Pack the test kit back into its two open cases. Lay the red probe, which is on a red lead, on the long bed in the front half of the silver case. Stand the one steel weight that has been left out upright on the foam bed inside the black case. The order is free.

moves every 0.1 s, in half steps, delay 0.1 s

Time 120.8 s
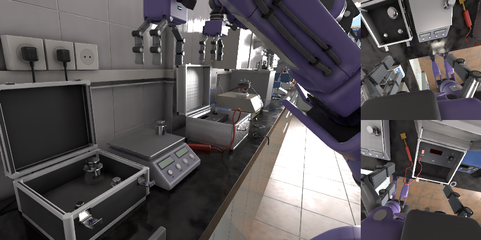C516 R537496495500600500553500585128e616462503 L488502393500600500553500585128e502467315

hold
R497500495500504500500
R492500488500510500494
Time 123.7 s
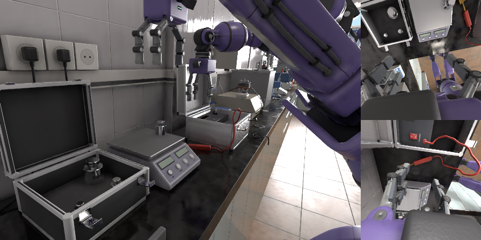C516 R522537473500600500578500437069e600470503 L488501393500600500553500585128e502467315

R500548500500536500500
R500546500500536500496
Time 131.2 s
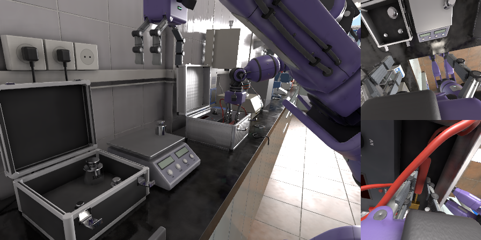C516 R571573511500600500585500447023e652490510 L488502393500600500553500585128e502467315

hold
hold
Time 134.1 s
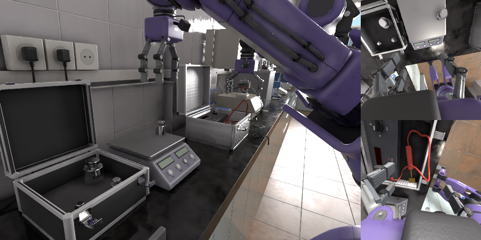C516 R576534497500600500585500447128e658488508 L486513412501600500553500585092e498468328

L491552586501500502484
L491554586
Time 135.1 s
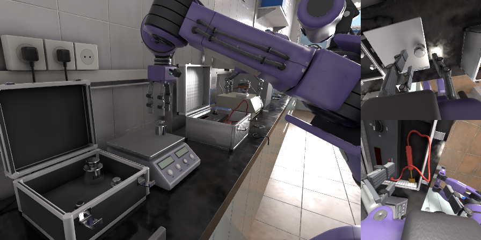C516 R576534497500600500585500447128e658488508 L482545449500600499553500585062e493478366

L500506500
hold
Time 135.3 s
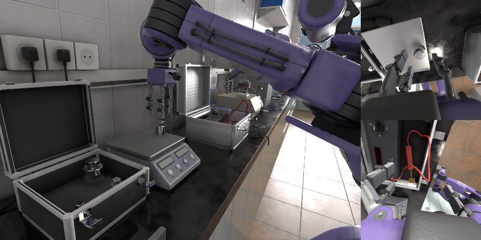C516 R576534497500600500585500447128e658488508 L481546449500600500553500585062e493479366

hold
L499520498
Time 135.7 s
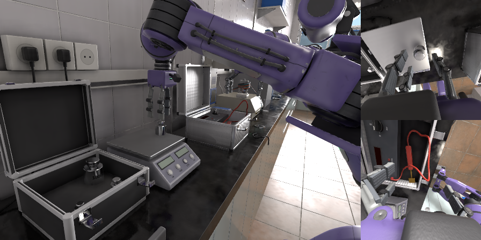C516 R576534497500600500585500447128e658488508 L481549449500600500553500585062e492480366

L500570500
L500562500
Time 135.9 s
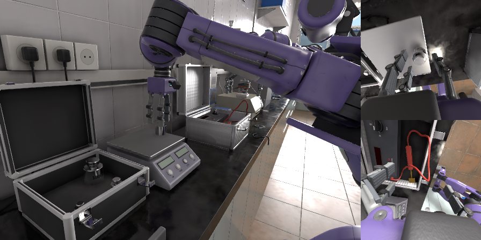C516 R576534497500600500585500447128e658488508 L481557449500600499553500585062e491483366

L500542500
L500520500
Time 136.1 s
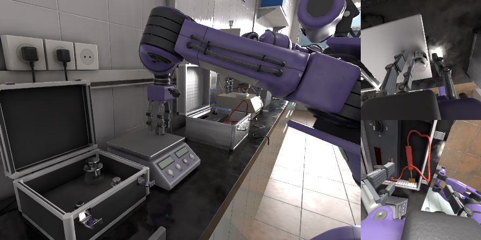C516 R576534497500600500585500447128e658488508 L481563449500600499553500585062e490487367

hold
hold
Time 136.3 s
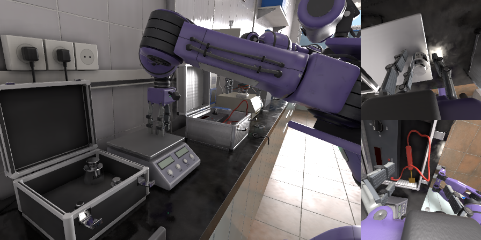C516 R576534497500600500585500447128e658488508 L481564449500600500553500585062e490488367

L500500500500500500460
hold
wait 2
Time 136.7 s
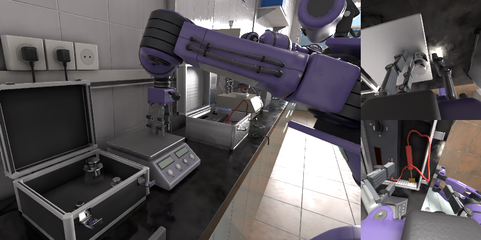C516 R576534497500600500585500447128e658488508 L481564449500600500553500585062e490488367

hold
hold
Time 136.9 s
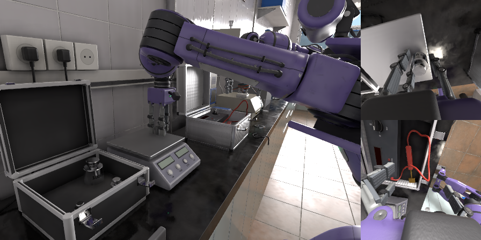C516 R576534497500600500585500447128e658488508 L481564449500600500553500585038e490488367

hold
hold
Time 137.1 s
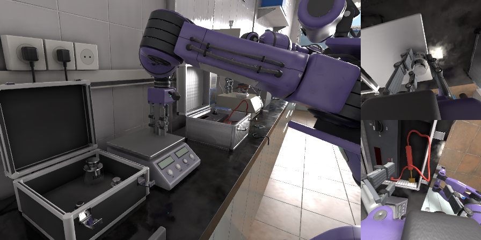C516 R576534497500600500585500447128e658488508 L481564449500600499553500585034e490488367

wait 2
L499480498e504484495
L494458492e505474487
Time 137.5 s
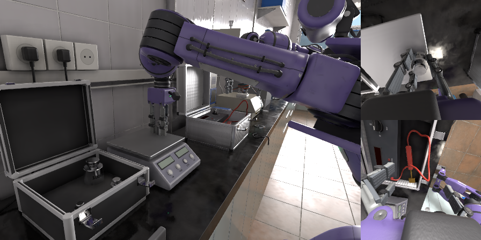C516 R576534497500600500585500447128e658488508 L482564449500600499553500585034e490488367

L479444469e501472463
L462444441e496480440
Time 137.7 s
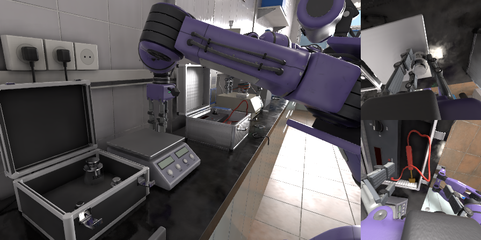C516 R576534497501600500585499447128e658488508 L480559448500600500553500585034e491485366

L450460423502500499500e493488425
L445484412e493496422
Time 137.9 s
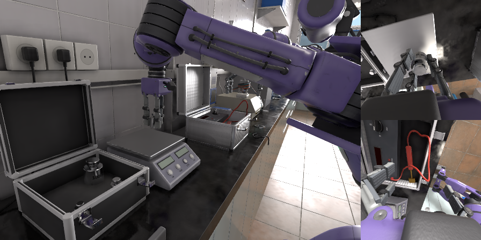C516 R576534497500600500585500447128e658488508 L475553440500600500553500585034e490483360

L441496410e496500423
L442496411e499502428
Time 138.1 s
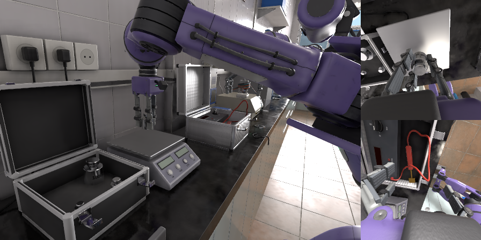C516 R576534497500600500585500447128e658488508 L469553430501600501553499585034e489483351

L444496410e502504431
L443498408e504506432
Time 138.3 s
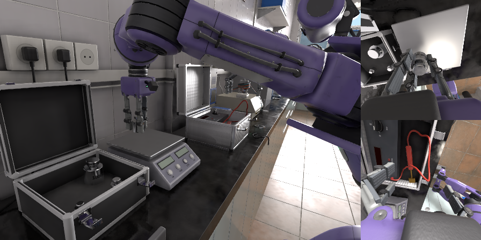C516 R576534497500600500585500447128e658488508 L463553420501600501553499585034e489483342

L441498410e508504437
L441498410
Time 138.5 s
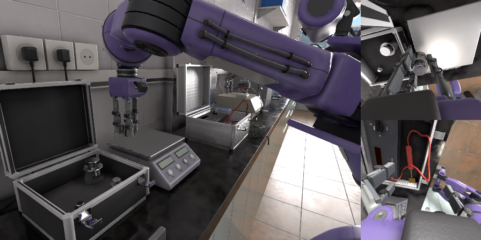C516 R576534497500600500585500447128e658487508 L456553410501600501553499585034e490484335

L442496411
L442496411
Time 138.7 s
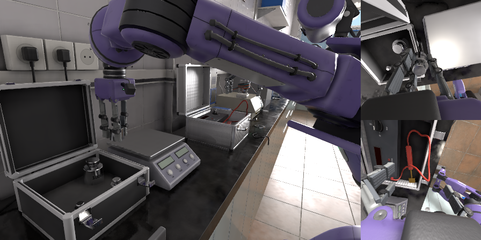C516 R576534497500600500585500447128e658488508 L449553400501600501553499585034e490485328

L444498410
L444500410e510506462
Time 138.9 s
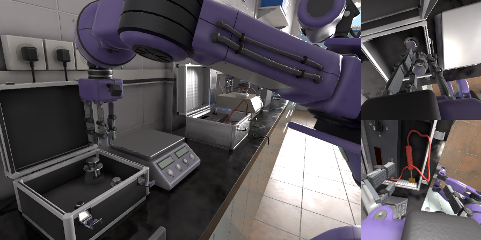C516 R576534497500600500585500447128e658488508 L443553390501600501553499585034e491486322

L442502411e510502469
L444512414
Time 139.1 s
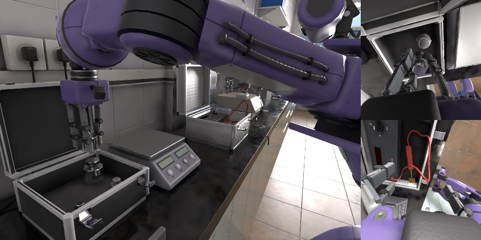C516 R576534497500600500585500447128e658488508 L436554380501600501553499585034e492487318

L456540431499500503500
L469572451
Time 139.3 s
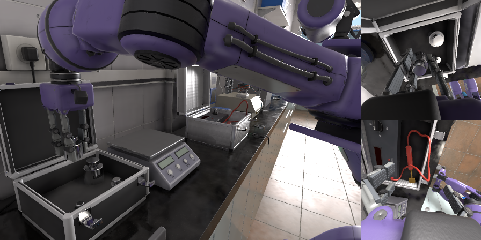C516 R576534497500600500585500447128e658488508 L430556371501600501553499585034e493488315

L484590477
L497592495
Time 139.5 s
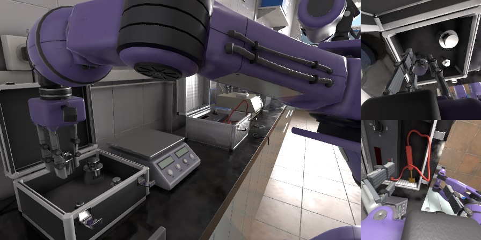C516 R576534497500600500585500447128e658488508 L427565366500600501553499585034e493491314

L502576503e493522507
L502556503e496512508
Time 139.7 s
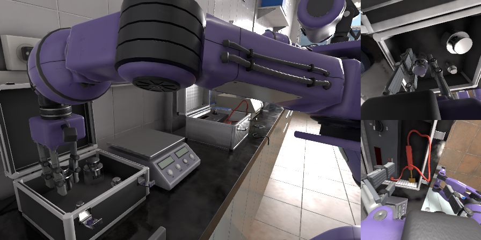C516 R576534497500600500585500447128e658488508 L427576366500600500553500585034e492495314

L501536502
L502524499
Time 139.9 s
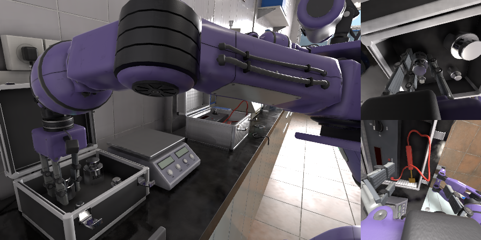C516 R576534497500600500585500447128e658488508 L427582366500600500553500585034e491497315

L501510502
L501502502
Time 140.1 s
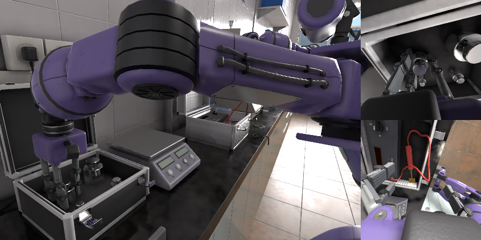C516 R576534497500600500585500447128e658488508 L427583366500600500553500585035e491498315

hold
hold
L500498500
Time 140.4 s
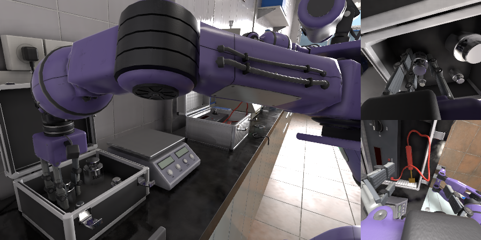C516 R576534497500600500585500447128e658488508 L427583366500600500553500585035e491498315

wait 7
L500500500500500500519
hold
hold
hold
hold
hold
